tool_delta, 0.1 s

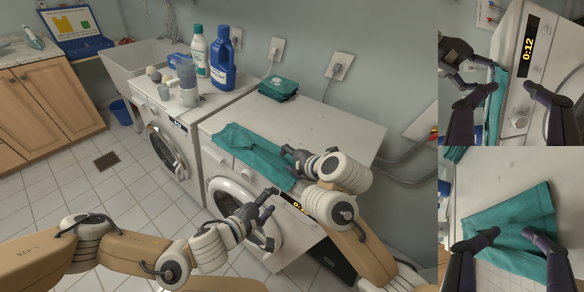R 221 448 365, -9 70 71, 47 66 -59, 33, tips 0 -25 146, 0 25 146. L 156 475 238, 76 29 59, -7 93 -37, 40, tips 0 28 146, 0 -28 146. Base. Head 3 46. Camera 479, 0 72 70, 100 0 0

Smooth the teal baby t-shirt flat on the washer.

R500500500500500500503i500504502 L498497504500500500499t500500500i500500500 B500500500
